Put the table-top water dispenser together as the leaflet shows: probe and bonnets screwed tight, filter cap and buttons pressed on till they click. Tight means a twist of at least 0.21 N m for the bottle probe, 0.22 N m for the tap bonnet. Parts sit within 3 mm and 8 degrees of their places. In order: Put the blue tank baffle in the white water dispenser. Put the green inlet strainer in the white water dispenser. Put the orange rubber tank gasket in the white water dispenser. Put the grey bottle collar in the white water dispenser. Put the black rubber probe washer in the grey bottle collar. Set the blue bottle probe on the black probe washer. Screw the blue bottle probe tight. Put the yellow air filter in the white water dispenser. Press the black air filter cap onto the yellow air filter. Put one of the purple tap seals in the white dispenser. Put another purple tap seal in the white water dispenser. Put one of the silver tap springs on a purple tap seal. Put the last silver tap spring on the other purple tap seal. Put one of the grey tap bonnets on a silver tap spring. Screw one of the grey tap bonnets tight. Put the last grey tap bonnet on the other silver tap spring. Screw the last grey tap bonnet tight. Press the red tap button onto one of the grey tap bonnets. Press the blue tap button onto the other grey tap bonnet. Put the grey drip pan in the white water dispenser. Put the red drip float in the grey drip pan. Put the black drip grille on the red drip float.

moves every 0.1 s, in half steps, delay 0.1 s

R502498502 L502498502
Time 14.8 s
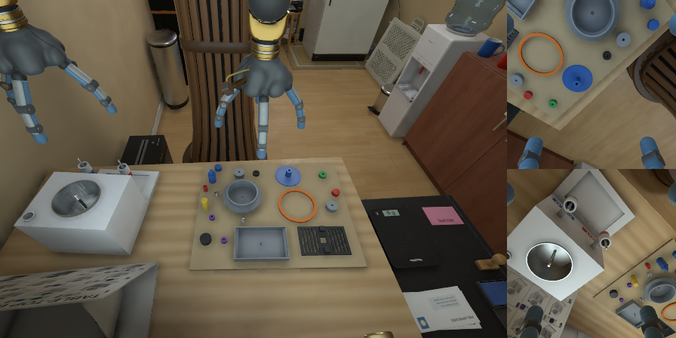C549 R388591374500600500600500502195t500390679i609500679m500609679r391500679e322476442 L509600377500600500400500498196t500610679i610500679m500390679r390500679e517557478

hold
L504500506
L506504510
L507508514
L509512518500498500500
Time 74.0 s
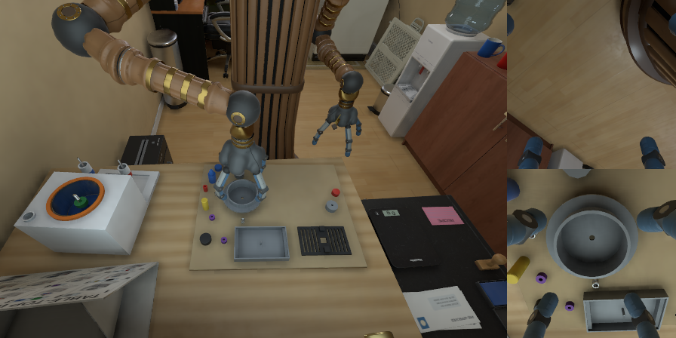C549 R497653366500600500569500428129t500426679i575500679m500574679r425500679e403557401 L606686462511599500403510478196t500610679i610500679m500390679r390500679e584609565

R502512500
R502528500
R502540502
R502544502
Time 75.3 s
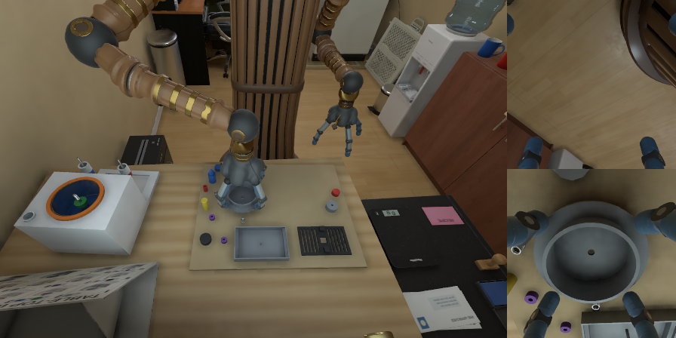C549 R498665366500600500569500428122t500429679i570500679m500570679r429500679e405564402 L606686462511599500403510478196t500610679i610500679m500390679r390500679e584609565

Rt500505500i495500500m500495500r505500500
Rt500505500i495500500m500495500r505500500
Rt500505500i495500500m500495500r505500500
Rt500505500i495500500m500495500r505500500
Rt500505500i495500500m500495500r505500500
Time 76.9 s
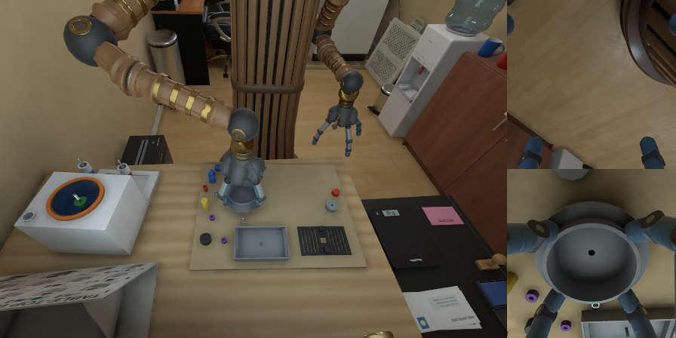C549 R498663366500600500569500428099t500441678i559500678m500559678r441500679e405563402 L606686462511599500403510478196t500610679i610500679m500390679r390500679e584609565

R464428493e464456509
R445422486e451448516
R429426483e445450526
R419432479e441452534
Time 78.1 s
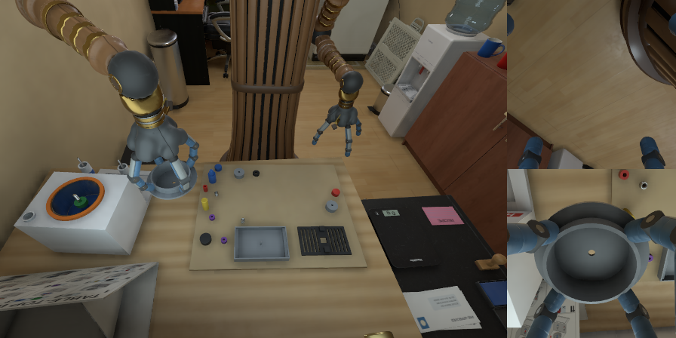C549 R446626352500600500569500428099t500441678i559500678m500559678r441500679e375536422 L606686462511599500403510478196t500610679i610500679m500390679r390500679e584609565

R401468474e475478535
R403470476e479482531
R401472474e481480529
R399474474e485484523
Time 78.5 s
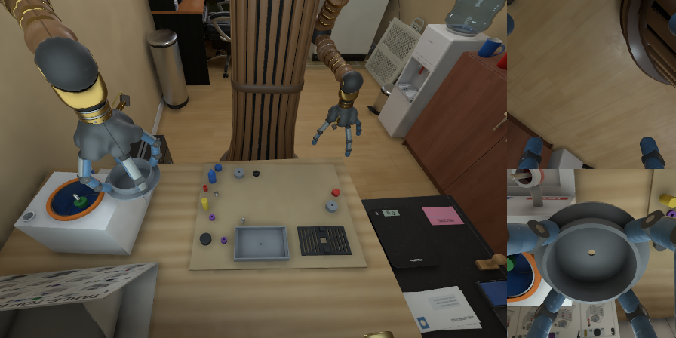C549 R424620346500600500569500428099t500441678i559500678m500559678r441500679e368531431 L606686462511599500403510478196t500610679i610500679m500390679r390500679e584609564

R399478474e489488518
R401484474e491496516
R405490476e494496512
R421502481e498500504
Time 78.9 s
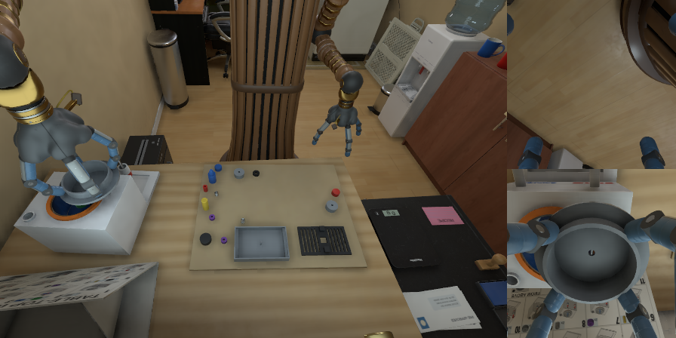C549 R401616339501600500569500428099t500441678i559500678m500559678r441500679e366528435 L606686462511599500403510478196t500610679i610500679m500390679r390500679e584609564

R445512486
R470514493
hold
R502498502
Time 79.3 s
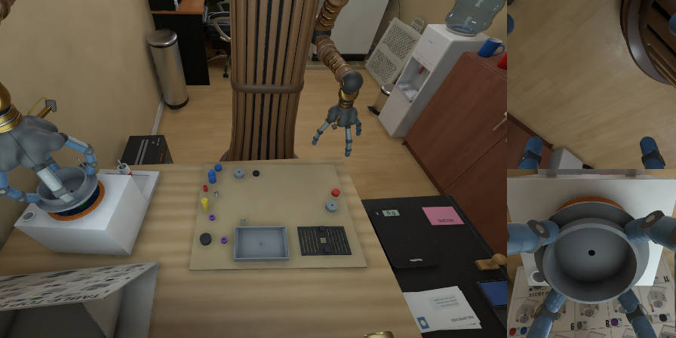C549 R389619336500600501569500428099t500441678i559500678m500559678r441500679e365530436 L606686462511599500403510478196t500610679i610500679m500390679r390500679e584609564

hold
hold
R502500502
R502504502
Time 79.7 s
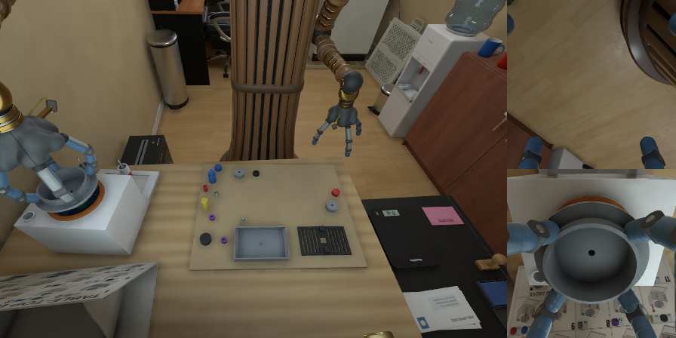C549 R389619336500600500569500428099t500441678i559500678m500559678r441500679e365530436 L606686462511599500403510478196t500610679i610500679m500390679r390500679e584609564

R502508504
R502508504
R502506502
R502506502
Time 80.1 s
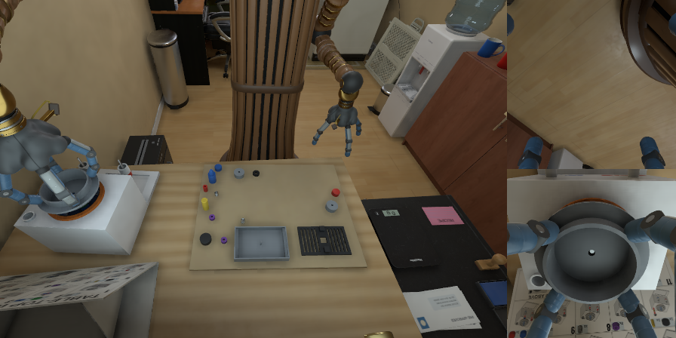C549 R389621337500600500569500428099t500441678i559500678m500559678r441500679e365531436 L606686462511599500403510478196t500610679i610500679m500390679r390500679e584609564

R502508502
R502506502i477501494m499477494r523499494
R502502502
hold
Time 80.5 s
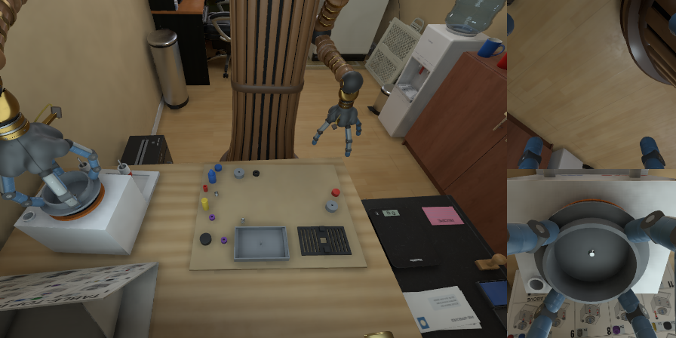C549 R389623337500600500569500428099t500441678i559500678m500559678r441500678e366532436 L606686462511599500403510478196t500610679i610500679m500390679r390500679e584609564

hold
R504498502
R504506502
R502514502
R502516502
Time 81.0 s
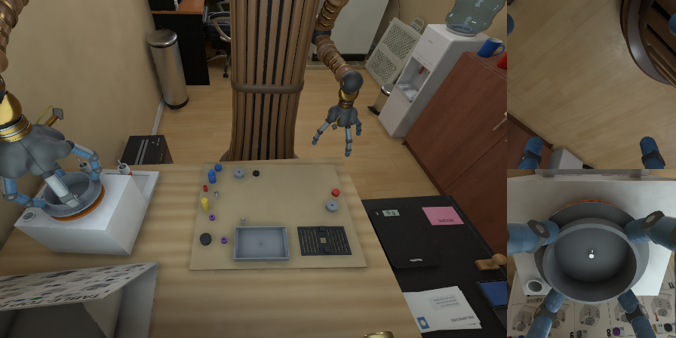C549 R390625336500600500569500428099t500441678i559500678m499559678r441500678e366533436 L606686462511599500403510478196t500610679i610500679m500390679r390500679e584609564

R502514502
R502506502
hold
hold
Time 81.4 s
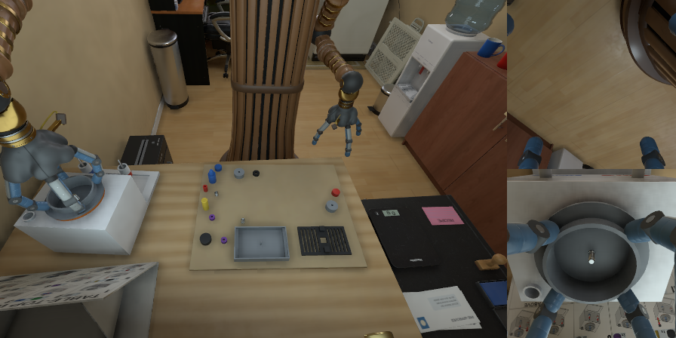C549 R390628336500600500569500428099t500441678i559500678m499559678r441500678e366535435 L606686462511599500403510478196t500610679i610500679m500390679r390500679e584609564

R502498502t500512497i483500496m500482496r517500496
Rt500504499i494500499m500494499r506500499
Rt500499500i501500500m500501500r499500500
Rt500499500i501500500m500501500r499500500
Rt500498500i502500500m500502500r498500500
Rt500498500i502500500m500502500r498500500
Rt500494500i506500500m500506500r495500500
Rt500494500i506500500m500506500r494500500
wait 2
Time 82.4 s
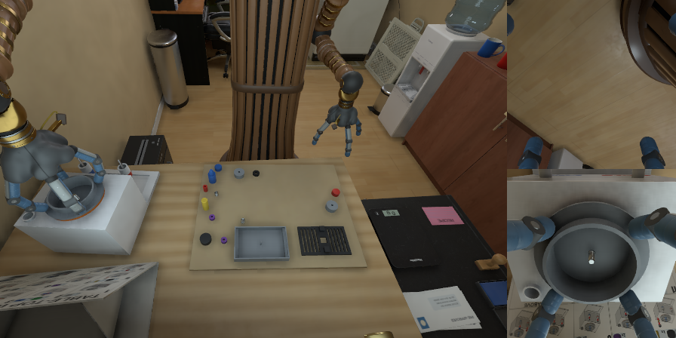C549 R390628336500600500569500428112t500434679i565500678m499566678r435500679e366536435 L606686462511599500403510478196t500610679i610500679m500390679r390500679e584609564

hold
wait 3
R502478502e498482502
R502462502
R502462504
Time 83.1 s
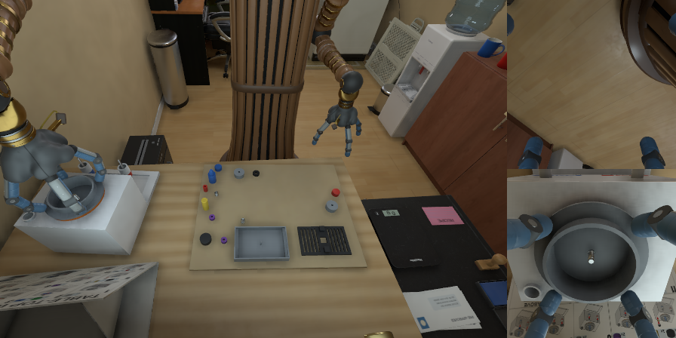C549 R390626336500600500569500428115t500433678i567500678m499568678r432500679e366534435 L606686462511599500403510478196t500610679i610500679m500390679r390500679e584610564

R502472504
R502482500
R502492500
hold
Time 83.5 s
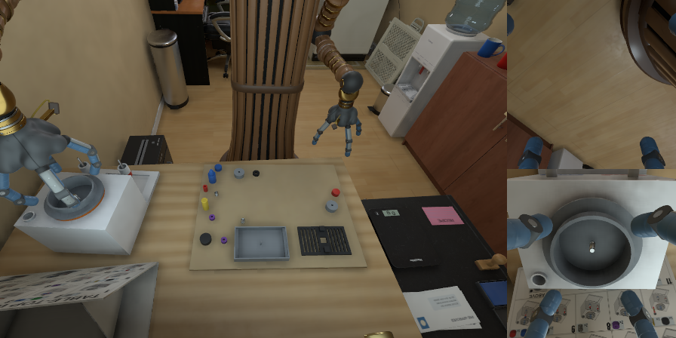C549 R389620337500600500569500428115t500433678i567500678m499568678r432500679e365531436 L606686462511599500403510478196t500610679i610500679m500390679r390500679e584610564

hold
Ri501500501m501500501
Rt500493502i513500502m501506502r488500502
Rt500484503i535500501m501519503r465500501
Rt500471503i557500491m500532502r447500494
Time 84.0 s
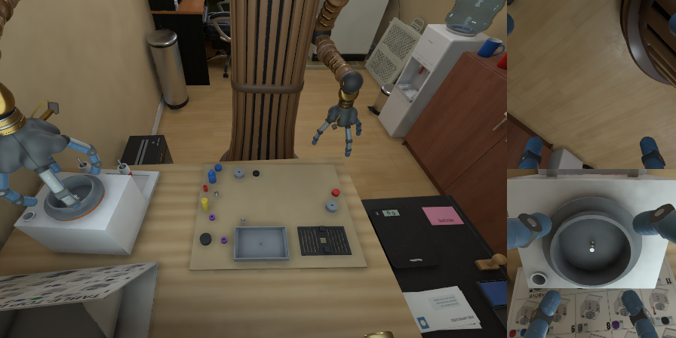C549 R389620337500600500569500428122t500429680i574500680m500571680r427500680e365531436 L606686462511599500403510478196t500610679i610500679m500390679r390500679e584610564

Rt500465499i554500486m500534499r443500484
Rt500476498i541500482m500525497r459500482
Rt500485497i522500487r479500488
Rt500494498i513500491r487500490
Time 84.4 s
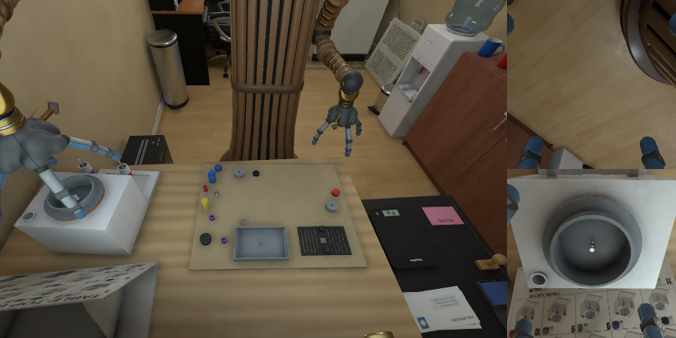C549 R389620336500600500569500428194t500394680i634500666m500607680r365500666e365531436 L606686462511599500403510478196t500610679i610500679m500390679r390500679e584610564

Ri509500493r491500493
R506496504t500500499
R518488511t500501500
R535482517t500505500m500497500
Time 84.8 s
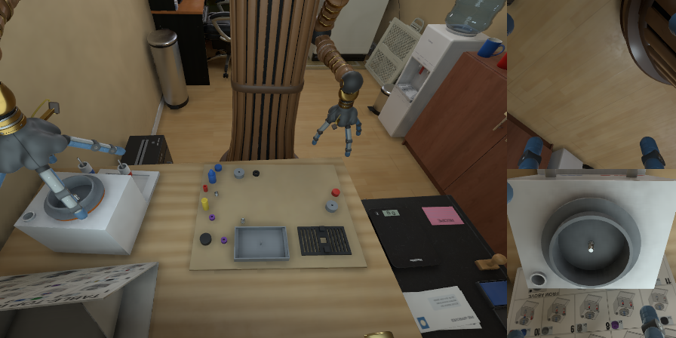C549 R390620337500600500569500428195t500390678i645500658m500610679r355500658e365531436 L606686462511599500403510478196t500610679i610500679m500390679r390500679e584610564

R561490530t500510500m500492500e496490508
R582502541t500513500m500488500e498494504
R592510546t500511500m500489500e500508502
R596516546t500507500m500489500e502514498
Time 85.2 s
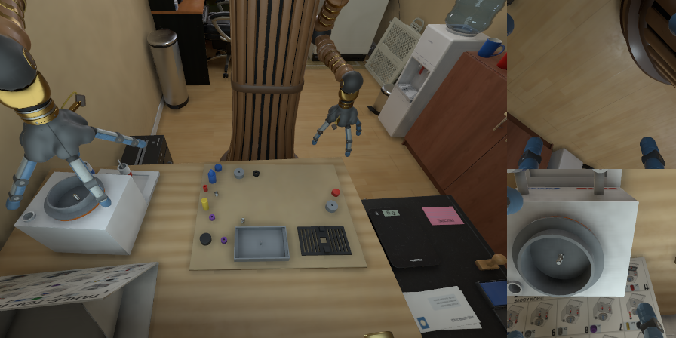C549 R405619344499600500569500428178t500402679i646500658m500600679r354500658e364529438 L606686462511599500403510478196t500610679i610500679m500390679r390500679e584609564

R598522548500500498500t500505500m500489500e504516494
R598524548t500505500m500489500e509518486
R598524548t500506500m500489500e511520482
R598526548t500507500m500489500e515522477
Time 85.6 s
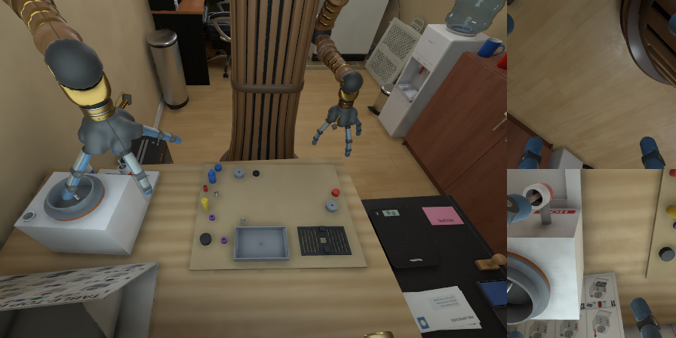C549 R426625354500600499569500428158t500409679i646500658m500587679r354500658e365532436 L606686462511599500403510478196t500610679i610500679m500390679r390500679e584609564

R596528546t500508500m500489500e519522471
R596528546t500508500m500489500
R594530548t500508500m500488500
R594530548t500508500m500488500
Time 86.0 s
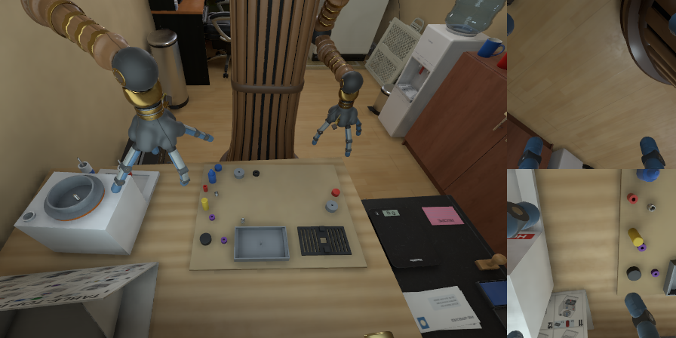C549 R447631364500600499569500428136t500419679i646500658m500574679r354500658e369537430 L606686462511599500403510478196t500610679i610500679m500390679r390500679e584609564

R594532548t500508500m500488500e534536461
R596534546t500508500m500488500e540534456
R596534546t500509500m500488500e546538454
R594534546t500511500m500488500e550544456
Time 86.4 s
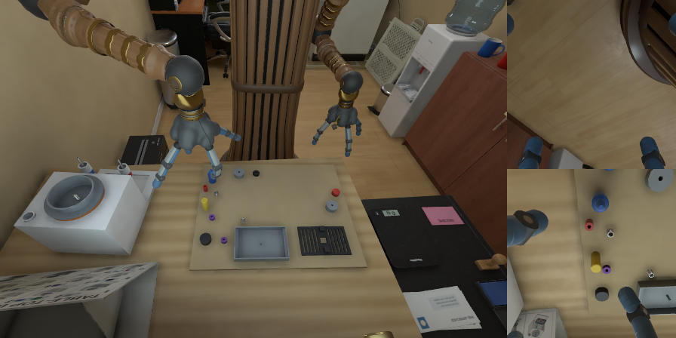C549 R468639374500600500569500428112t500429679i646500658m500560679r354500658e377545421 L606686462511599500403510478196t500610679i610500679m500390679r390500679e584609564

R592536546t500512500m500487499e554548458
R592540546t500512500m500487495e558550458
R592540546t500512500m500488490e564550459
R590542544t500512500m500489488e566550463
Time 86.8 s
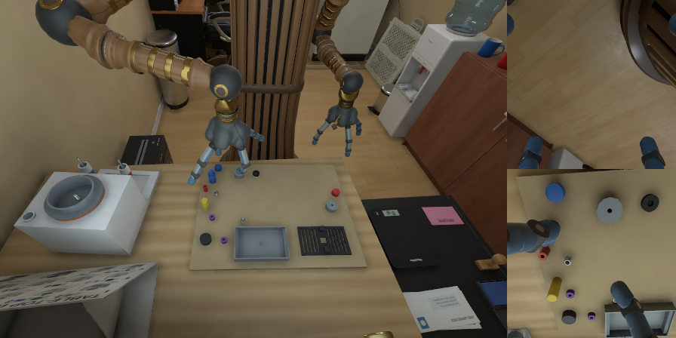C549 R489648384500600500569500428082t500443679i646500658m500544676r354500658e389555412 L606686462511599500403510478196t500610679i610500679m500390679r390500679e584609564

R584546541t500512496m500488488e565552471
R575546537t500512492m500489493e561550476
R555542530t500511489m500496496e547540486
R533536519t500512488m500497499
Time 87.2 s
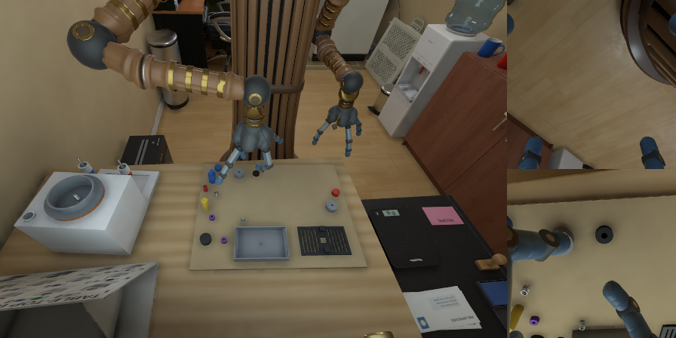C549 R507658392500600500569500428052t500459673i646500658m500530664r354500658e404566404 L606686462511599500403510478196t500610679i610500679m500390679r390500679e584609564

R516520509t500512491m500498499
Rt500508498i498500502m500492496r502500502
Rt500494504i500499500m500498500r499500500
Rt500496501i500500499
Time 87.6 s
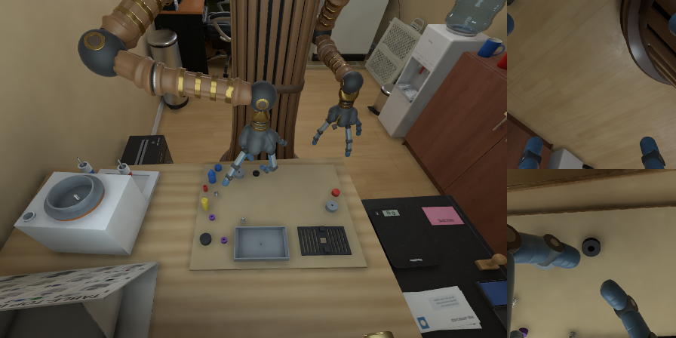C549 R510662394500600500569500428035t500471664i646500658m500526661r355500658e409571403 L606686462511599500403510478196t500610679i610500679m500390679r390500679e584609564

Rt500499497
Rt500505496
hold
Rt500503499m500499499
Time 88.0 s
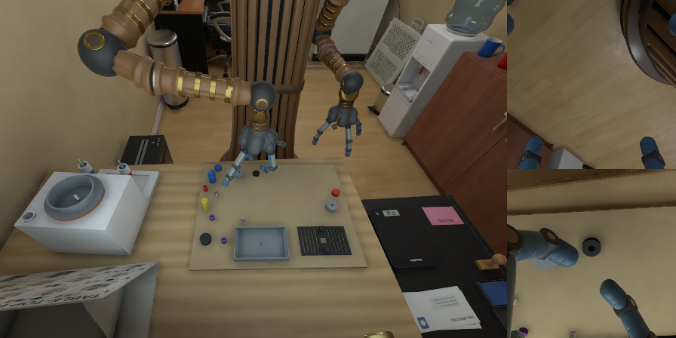C549 R510662394500600500569500428038t500469663i641500662m500527663r355500658e408571403 L606686462510599500403510478196t500610679i610500679m500390679r390500679e584609564

R500508502t500502500i505500496m500501500
R500518502t500502500
R502528502
R502536502i504500496
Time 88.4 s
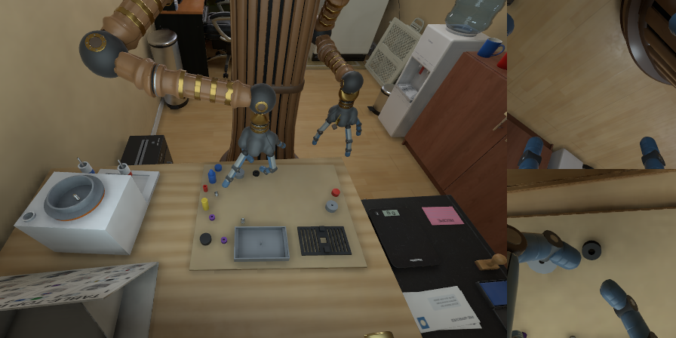C549 R510665394500600500569500428036t500472663i643500660m500528662r355500658e409572404 L606686462510599500403510478196t500610679i610500679m500390679r390500679e584609564

R502540504
R500540504
R500532502i504500496
R500522502e506506500
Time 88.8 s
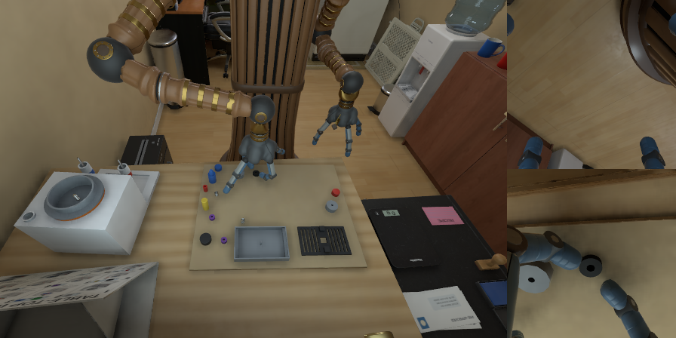C549 R510674394500600500569500428036t500472663i643500660m500528662r355500658e410576406 L606686462510599500403510478196t500610679i610500679m500390679r390500679e584609564

R500512502
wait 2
Rt500501501i503500497m500499501
Rt500504500m500496500
hold
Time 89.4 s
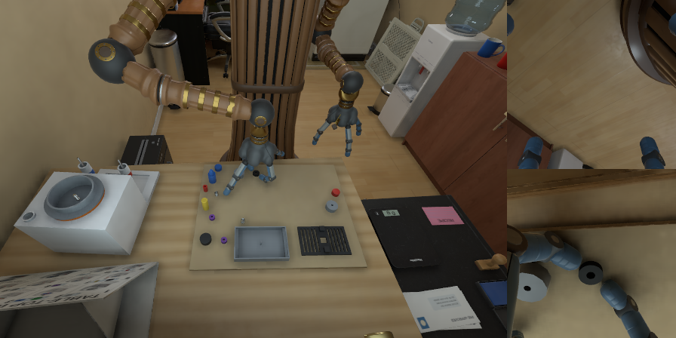C549 R510676394500600500569500428035t500473662i643500660m500528662r355500658e411577406 L606686462510599500403510478196t500610679i610500679m500390679r390500679e584609564

Rt500505500i503500497m500495500
Rt500504500m500496500
Rt500504501m500496501
Rt500504501m500496501
